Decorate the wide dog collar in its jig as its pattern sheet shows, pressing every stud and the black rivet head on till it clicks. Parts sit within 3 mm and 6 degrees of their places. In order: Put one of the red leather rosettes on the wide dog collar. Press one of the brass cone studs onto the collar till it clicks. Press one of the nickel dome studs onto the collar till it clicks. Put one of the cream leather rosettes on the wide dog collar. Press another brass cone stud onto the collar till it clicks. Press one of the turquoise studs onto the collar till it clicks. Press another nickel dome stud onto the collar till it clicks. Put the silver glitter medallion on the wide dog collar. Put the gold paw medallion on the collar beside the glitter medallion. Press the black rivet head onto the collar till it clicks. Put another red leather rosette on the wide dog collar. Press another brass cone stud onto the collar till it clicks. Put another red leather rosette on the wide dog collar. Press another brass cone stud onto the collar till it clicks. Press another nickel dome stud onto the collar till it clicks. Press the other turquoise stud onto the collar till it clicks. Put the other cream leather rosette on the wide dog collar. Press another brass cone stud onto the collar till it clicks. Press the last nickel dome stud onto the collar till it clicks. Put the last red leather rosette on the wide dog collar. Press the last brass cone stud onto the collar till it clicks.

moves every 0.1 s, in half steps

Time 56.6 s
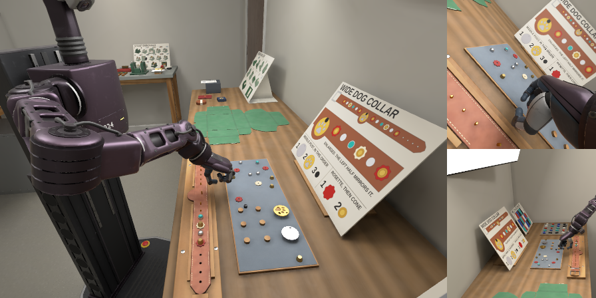C529 R499604391499600500597501525006t514526590i515553591m505536562r492533555l481533549e445543324

R538498597l501500501e571506576
R538500595e563504577
R538500595e557504579
R538500595l500499500
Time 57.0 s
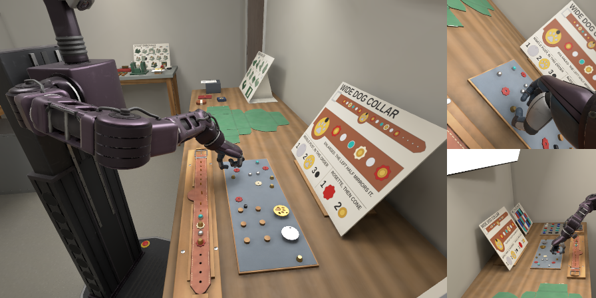C529 R507605410499600500597501525006t514526590i515553591m505536562r492534555l482533550e459544340

R538500595
R533508586
R526516572
R518524551
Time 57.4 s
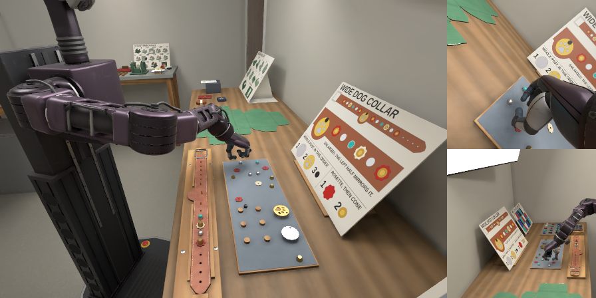C529 R514607426499600500597501525006t514526590i515553591m505536562r492534555l482533550e466547357

R511524531
R505516514
hold
hold
hold
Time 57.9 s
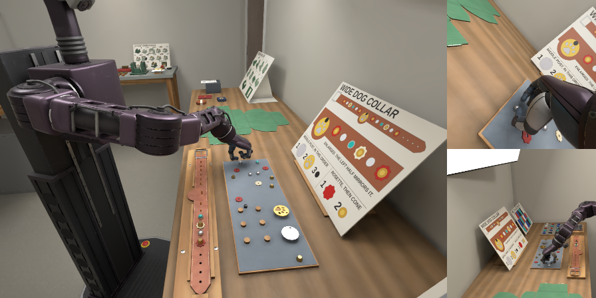C529 R515610429500600500597500525006t514526590i515553591m505536562r492534555l482533550e467550361

hold
hold
R498500500
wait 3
R498504500e500496500
R500510500
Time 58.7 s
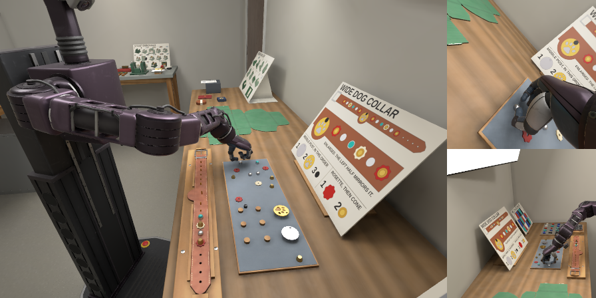C529 R515610428500600500597500525006t514526590i515553591m505536562r492534555l482533550e467550361

R500514502
R498514502
R498510502
Rt500504500i500496500
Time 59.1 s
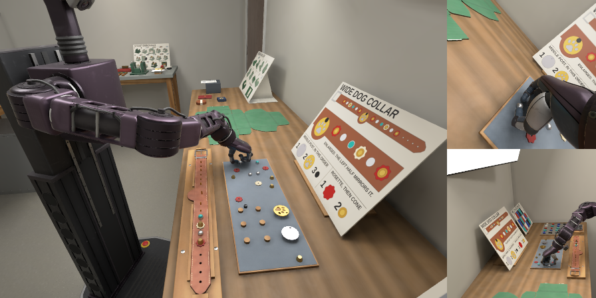C529 R515613429500600500597500525006t514526590i515553591m505536562r492534555l482533550e467551362

R498502502500498498500
R498500502500496498500i500495500
Rt500503500i500495500
Rt500499499i500499499
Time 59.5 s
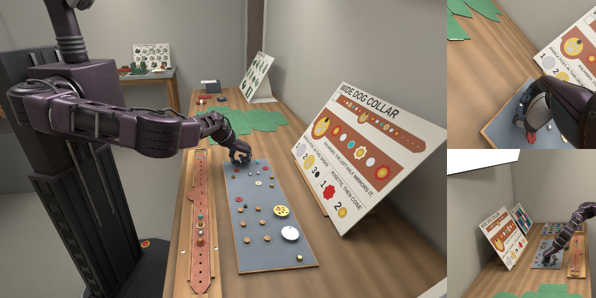C529 R515613429501600500596499527002t514529591i515550592m505536562r492534555l482533550e467551361

Rt501500498i501498498m500500498r500500498l500501499
Rt501502498i501497498l501500498
Rm500500497r500500497l501500498
Rl500500498
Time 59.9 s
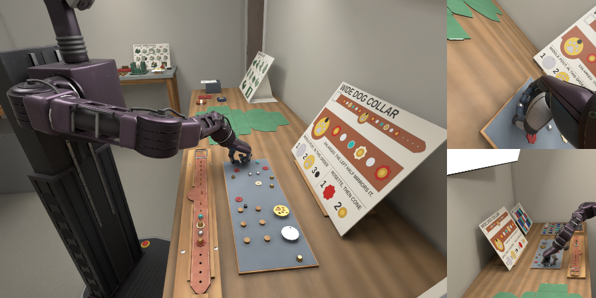C529 R515613429501600500596499527002t515528590i516549591m505536560r492533553l482533548e467551361

R498490500m500500498r500501498
R498482498l500501499
R493470489m500501498
R486466475
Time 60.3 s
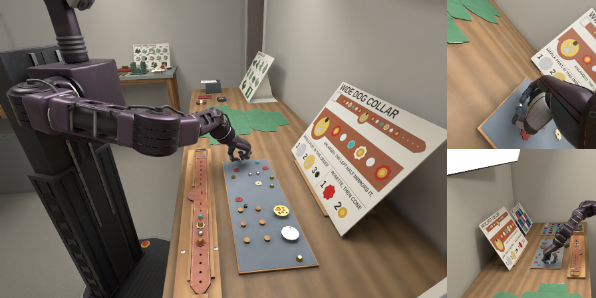C529 R514609427501600500596499527002t515528590i516549591m505537558r492534551l482534546e467549360

R474464452
R464470429e474470426
R456480411e463476415
R452492406e452486412
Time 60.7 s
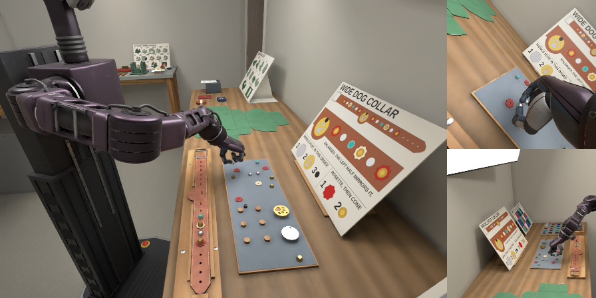C529 R507604412501600500596499527003t515528590i516549591m505537557r492534551l482534546e462544346

R452500402500502502500e442492409
R452502402e434492411
R450500402e426488414
R450500404
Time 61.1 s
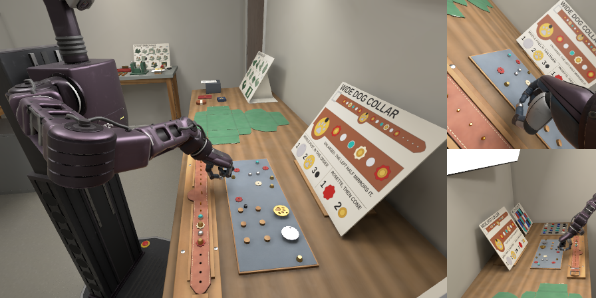C529 R497604391501600501597499526003t515528590i516549591m505537557r492534551l482534546e448542327

R452500402
R454500406
R457506415498502502500
R464514429
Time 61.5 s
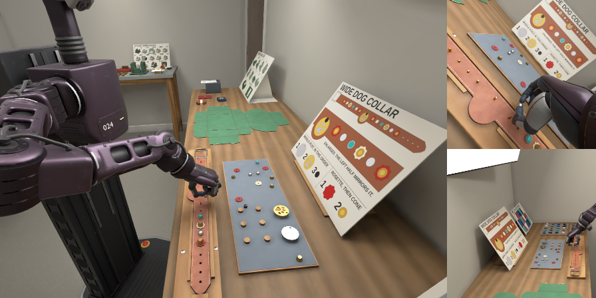C529 R487605372500600500597500525003t515528590i516549591m505537557r492534551l482534546e430542314

R474520450e448500474
R483520469
R493512487
hold
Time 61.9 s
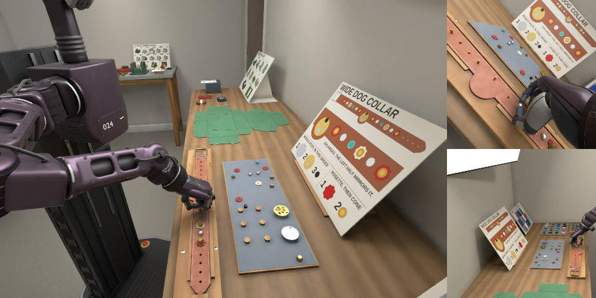C529 R484608366500600500597500525003t515528590i516549591m505537557r492534551l482534546e422542310

hold
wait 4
R502498504
hold
hold
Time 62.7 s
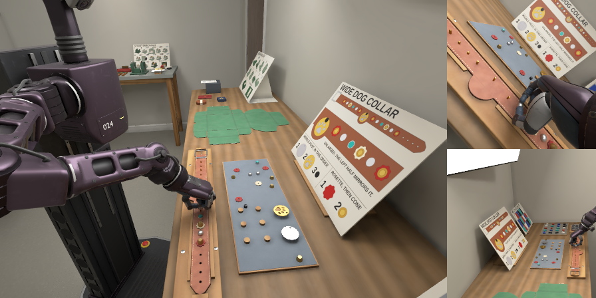C529 R485608366500600500597500525003t515528590i516549591m505537557r492534551l482534546e422542310

R498500502
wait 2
R502502500
R502504500
R500506502
hold
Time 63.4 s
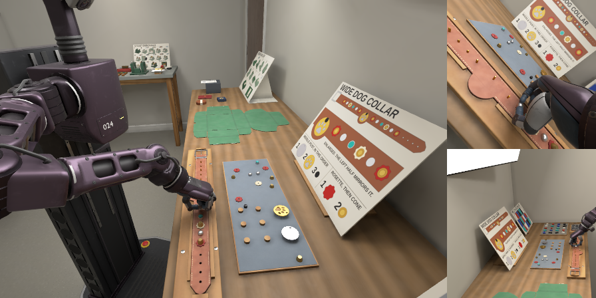C529 R485609366500600500597500525003t515528590i516549591m505537557r492534551l482534546e422543310

R500504502
R500504502
R500506502
R500506502
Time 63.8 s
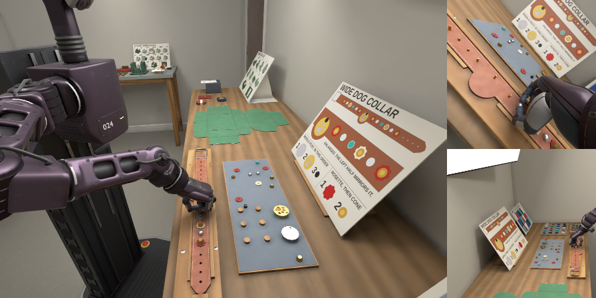C529 R485610366500600500597500525003t515528590i516549591m505537557r492534551l482534546e423543310

hold
hold
R498504502t501508498i501493497
R498508502t501514494i502488493r500500499l500500499
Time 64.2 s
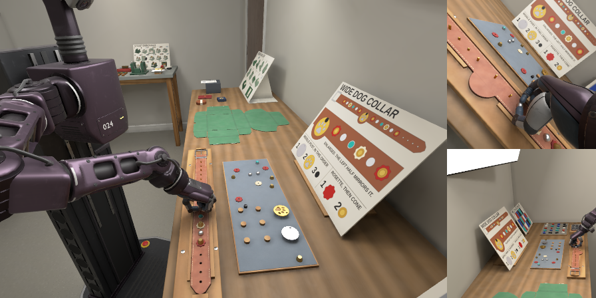C529 R485610366500600500597500525003t515528590i516549591m505537557r492534551l482534546e423544310

R500512502t502520490i503483489m500500498r500501498l500500498
R500516502500500500500t503519489
R500520500m500500498r500500498l500501498
R500522500m500500498r500501498
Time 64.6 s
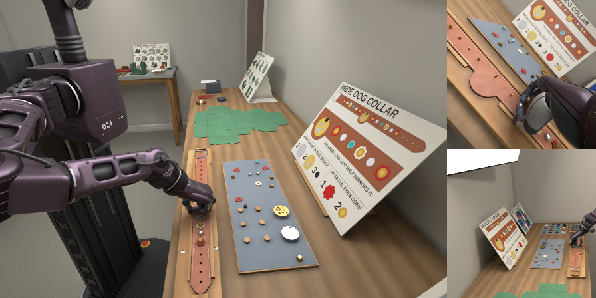C529 R485611366501600500597499525003t514528590i516549591m505537555r492535549l482534544e422544310

hold
hold
R500510500t502515493i502486492r500500499
R500500500t501505498i501495498r500499500
R500496500t500499500i500501500
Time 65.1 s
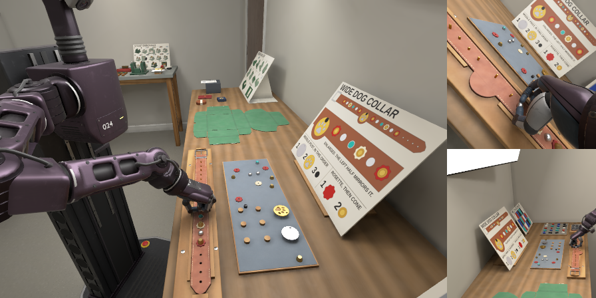C529 R485611366500600500597500525003t515528590i516549591m505537554r492536548l482535543e422544310

R500492502t499496501i499503500
R500480502t499496501
R500472502t499496500i499506500m500500503r500500502l500500501
R512472497t499488501i498515500m500500505
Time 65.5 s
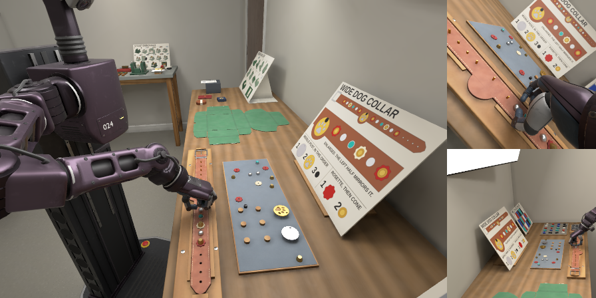C529 R485607366500600500597500525008t514524590i515552591m505537554r492535548l482535544e422542310

R527480492t499489500m500500505r500499505l501498503
R553488484t499491500m500500505r500500503l500499503e525482510
R576496477m500500504r500500503l501498503
R592500472r500500502l501499502
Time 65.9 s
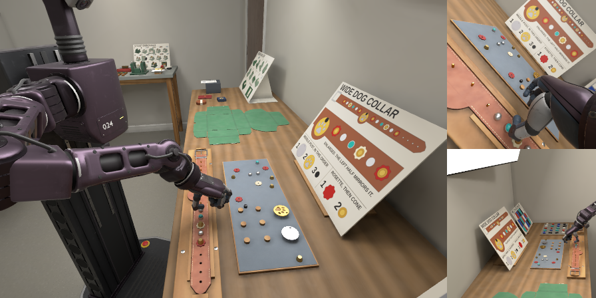C529 R495605362500600500597500525026t513513590i514566591m505537561r492535553l482533547e427539312

R600500468l501499502
R601498465r500500502
R603498465l500500501
R602498467r500499501
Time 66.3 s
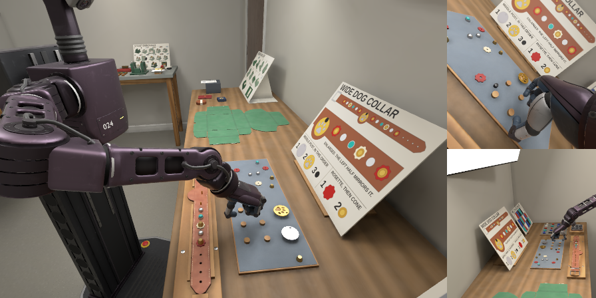C529 R516605355499600500597500525027t513512590i514566591m505537562r492534555l483532549e438538319

R602500467l500500501e560510549
R590506470
R576514476498502498500
R553522484
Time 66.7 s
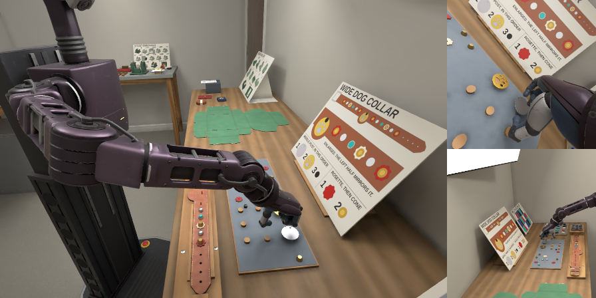C529 R535606348500600500597500525027t513512590i514566591m505537562r492533555l482532550e450543329

R531524491
R514516497
hold
hold
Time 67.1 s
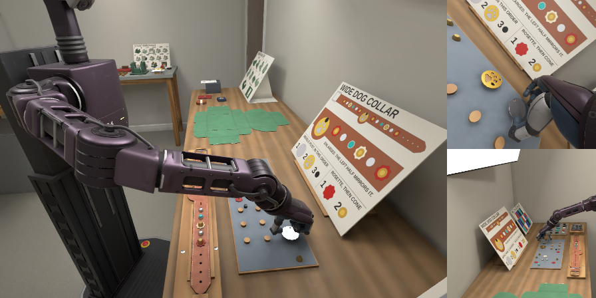C529 R539609347500600500597500524027t513512590i514566591m505537562r492533555l482532550e453547333

R498500502
hold
R498502502
R498504502
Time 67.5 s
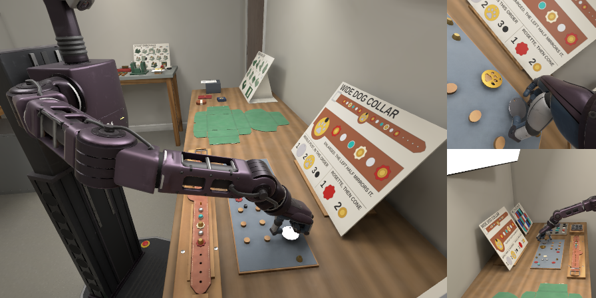C529 R539610347500600500597500524027t513512590i514566591m505537562r492533555l482532550e453547333

R498506500
R498508502
R498508502
hold
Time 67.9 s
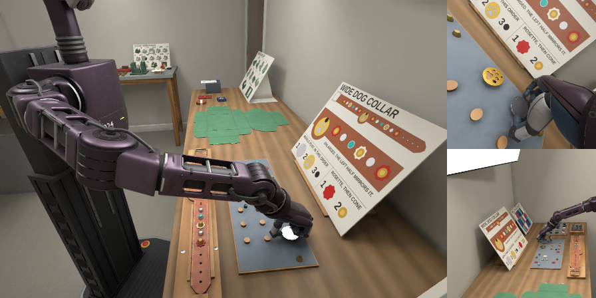C529 R539611347500600500597500524027t513512590i514566591m505537562r492533555l482532550e453549334

R498502502t501505500i500495501
R498500502500504500500
Ri500495500
Rt500498500i500499500
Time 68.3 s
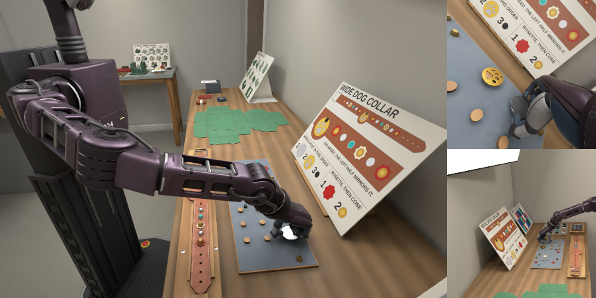C529 R539612347500600500597500523022t513515591i514562592m505537562r492533555l482532550e453548334

Rt500501499i501497498r500500499l500501499
Rt500502499i501496498m500500498r500500498
Rt500504499i500495499m500500497r500500497l500500498
Rt500505499i500494499l500500498
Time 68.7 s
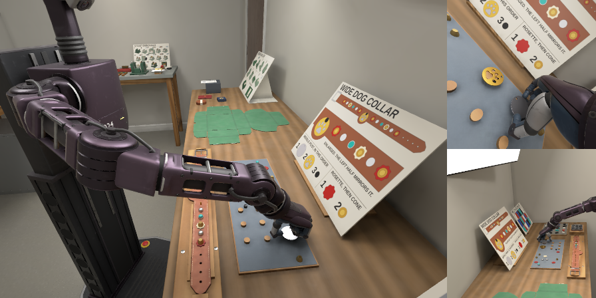C529 R539612347500600500597500523022t513515591i514562591m505537560r492533553l482533548e453548334

R498494504t500506499i501493499m500500497r500500498
R498486502t500507499i501492498r500500498l501500498
R494474504500502500500t500508498i501491497m500500497r500500498l501501498
R487466509500506500500
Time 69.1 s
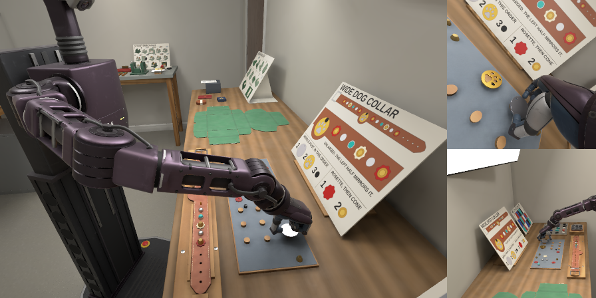C529 R538608347500600500598500522022t513515591i514562592m505537556r492533551l483533546e453547333

R475466516500514500500t501509497i502490496m500500498r500500498l500500498e486452479
R460474527500524500500m500500498l500500498
R447486535500530500500
R437494541500534500500i501490497m500500498r500501499
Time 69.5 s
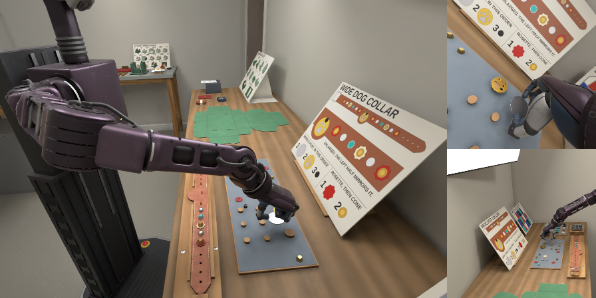C529 R530604352500600500600500505022t514515591i514562592m505537554r492533549l482534544e449536328

R435498542500536502500
R437500539500538502500
R437498541502538500500t500509497m500501499r499501499l500501499
R437498541502538500500
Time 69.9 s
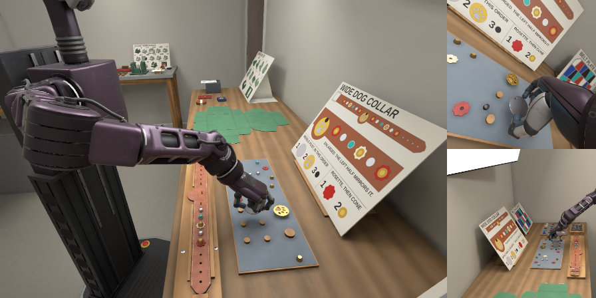C529 R517604361501600500598499479022t514515591i514562592m505538553r492535548l482534543e446534325

R437498541500538500500
R437500541500538500500
R437500543500536502500e520492520
R437500541500536502500r500501499e527472530
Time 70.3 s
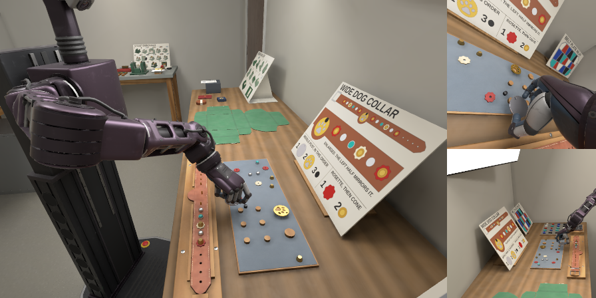C529 R504604369501600500589499454022t514515591i514562592m505538552r491535548l482535543e447534326

R435500542500538502500e534464541
R435502542500538502500e536460549
R437500543500536502500e542448567
R435500544498538504500e543436583
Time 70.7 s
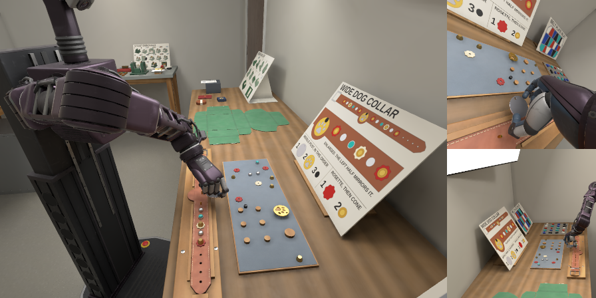C529 R491604377501600501574500433022t514515591i514562592m505538552r491536547l482535543e454525336

R439502539498536504500e540444589
R447506533498532502500e531462578
R458510526498524502500e523478562
R471512518500516502500e516492545
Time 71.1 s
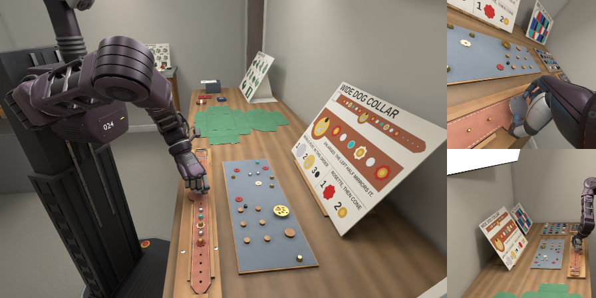C529 R481606383501600500559500419022t514515591i514562592m505538552r491536547l482535543e461517352

R485508511500510502500t499508498i502490496r500501500e510496527
hold
R498502502
hold
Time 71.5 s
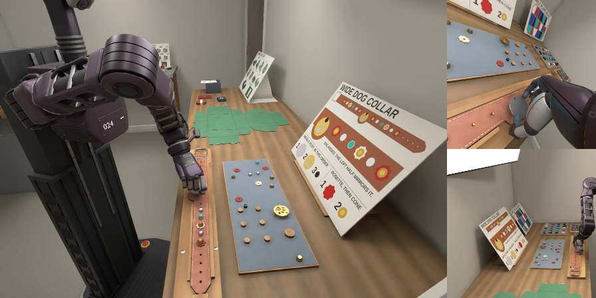C529 R480607384500600500557500418022t513515591i514562592m505538552r492536547l482535543e463516355

hold
R498502502500504500500t500510497i501489495e501498508
R496504500500510500500t500512496i502486494e503494514
Rt500513496e501492516
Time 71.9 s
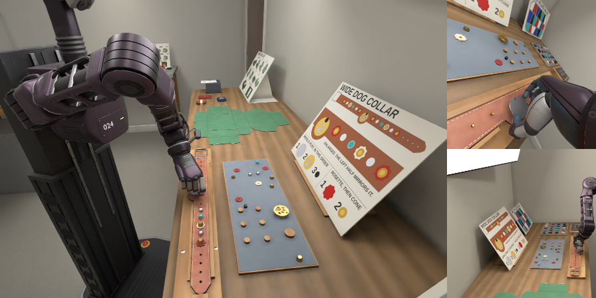C529 R480607383500600500553500415022t513515591i514562592m505538552r492536547l482535543e463516357

R500502502t501513496
R498504502e501496512
R498504502e503498508
R498504502
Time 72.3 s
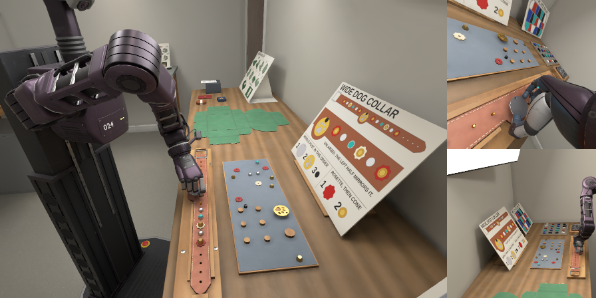C529 R480608384500600500553500415022t513515591i514562592m505538552r492536547l482535543e463515359

R500504502
hold
hold
R498500502
hold
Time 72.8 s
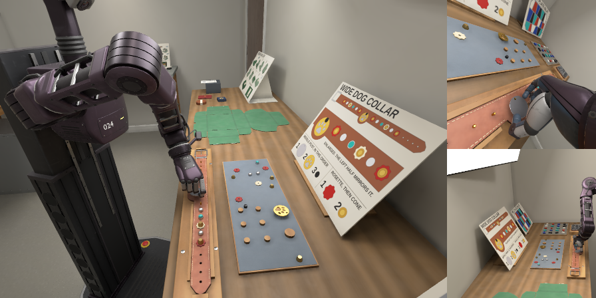C529 R480609383500600500553500415022t513515591i514562592m505538552r492536547l482535543e463516359

hold
hold
R498502502
R498504502
R498506502
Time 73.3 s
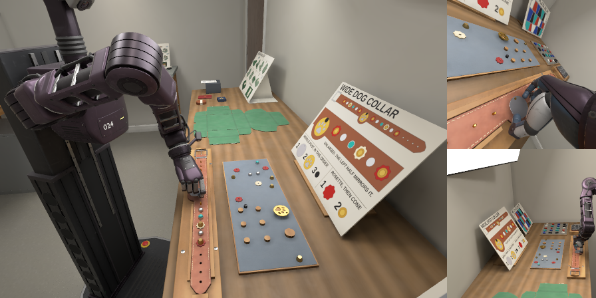C529 R480609383500600500553500415022t513515591i514562592m505538552r492536547l482535543e464516359

R500506502
R500506502
R500506502
R498504502
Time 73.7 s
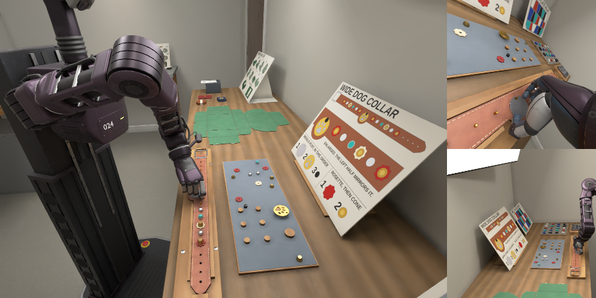C529 R480610384500600500553500415022t513515591i514562592m505538552r492536547l482535543e464517359

hold
hold
Rt500510497i502489496
R500498502t500503499i501496499
Rt500499500i500501500
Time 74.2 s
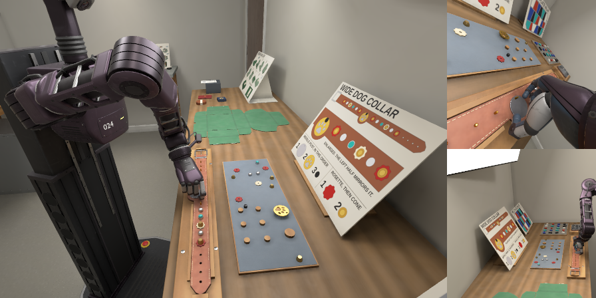C529 R480611384500600500553500415022t513515591i514562592m505538552r492536547l482535543e464517359

R500494502t499496500i499503500
R498486502
R500476500t500497500i499505500m500499503r500500501l500499502
R508472499500496500500m500500505r500498505l500499504
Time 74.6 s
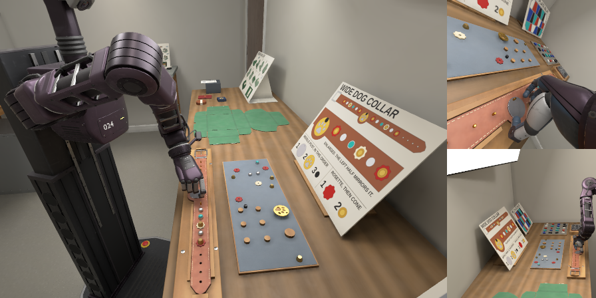C529 R480608383500600500553500415027t513511591i513565592m505538553r492536547l482534543e463515358

R518474496500490500500t500500499i500502499m500500505r500499503l500499504
R533484491500478500500m500500505r500498505
R549494486498470500500m500499504r500499504
R563500483500464498500t500501500m500499504r500499504l500500501e487506463
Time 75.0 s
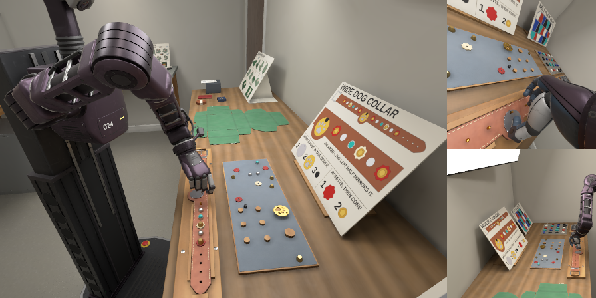C529 R486605381500600500564500423028t513511590i513567591m505537560r492534553l482533547e461512355

R569500482500460498500r500500502l500500501e486514457
R569498480500458500500l500500501e484516453
R569498480500458500500l500500501e482524447
R567500480500460498500l501499502e481536445
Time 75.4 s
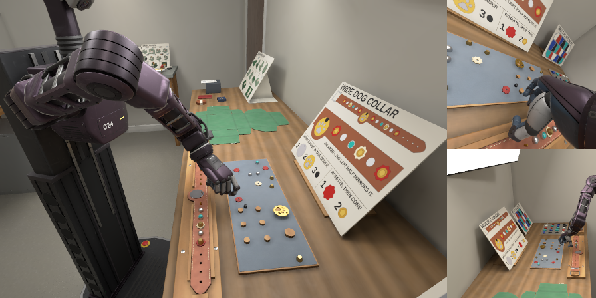C529 R501604377499600500583501445027t513512591i513567591m505536562r492534555l482533548e457516345

R569500480500460498500l500500501e482544447
R571500480500458498500l500500501e482546451
R569498482500460498500e487546463
R569500482500460500500e490546471
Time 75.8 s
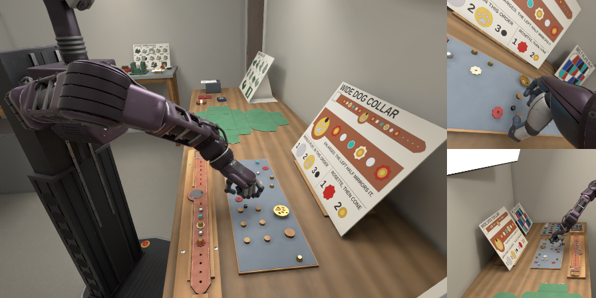C529 R515604373500600499596500471027t513512591i513567591m505536562r492534555l482533550e454524336

R567500482502460500500e497534486
R569500482502458500500e501536494
R567500482500460498500
R561508483500464498500
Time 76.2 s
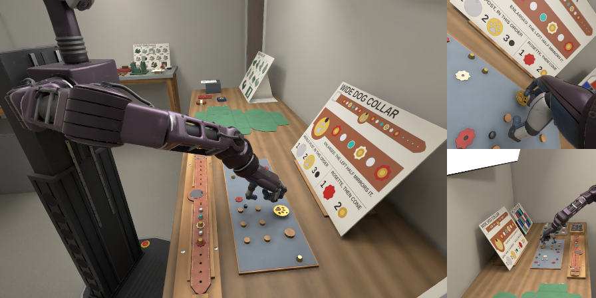C529 R529605368499600500600501499027t513512591i513567591m505536562r492534555l482533550e455531335

R553514487502468498500
R538520493502478498500
R524522496500486498500
R510514499
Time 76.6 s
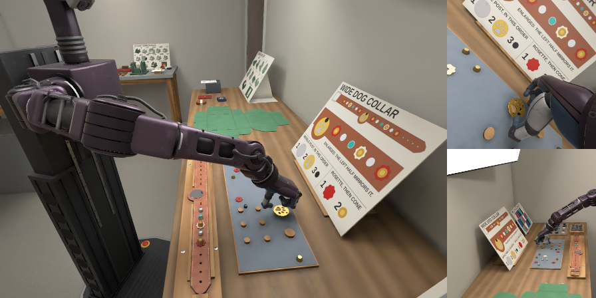C529 R538609366500600500599500516027t513512591i513567591m505536562r492534555l482533550e458538339

hold
hold
hold
hold
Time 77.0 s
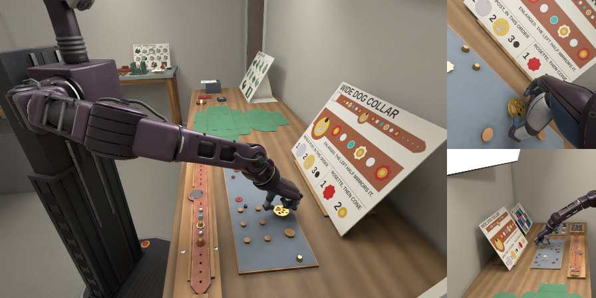C529 R538609365500600500599500517027t513512591i513567591m505536562r492534555l482533550e458538339

R498504502
R498508502
R498508502
R498506502
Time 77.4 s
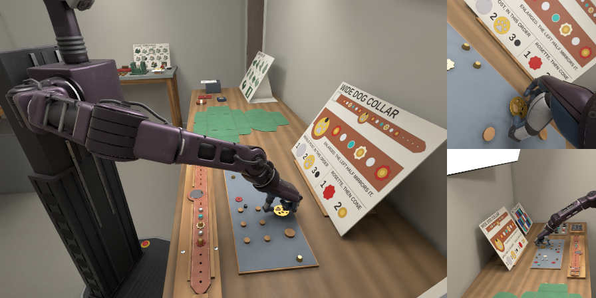C529 R538611365500600500599500517027t513512591i513567591m505536562r492534555l482533550e458539339

R498504502
R498504502t501505500i501495500
R498502502500498500500
R498500502500496500500i501495500
